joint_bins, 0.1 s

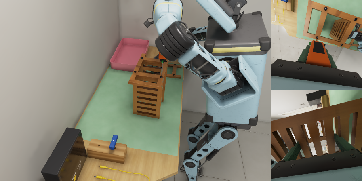R joints 63 46 -87 94 -6 44 -33, 397 -56 170, -4 100 -1, 1 -1 -100, 102. L joints 148 31 -100 114 -48 90 -96, 316 105 474, -1 2 -100, 10 -99 -3, 42. Torso joints 499. Base. Camera 163 1034 992, 23 -73 -64, -95 -30 0

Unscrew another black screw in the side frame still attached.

128 128 128 128 128 128 128 153 127 128 128 129 127 127 128 74 128 128 128 128
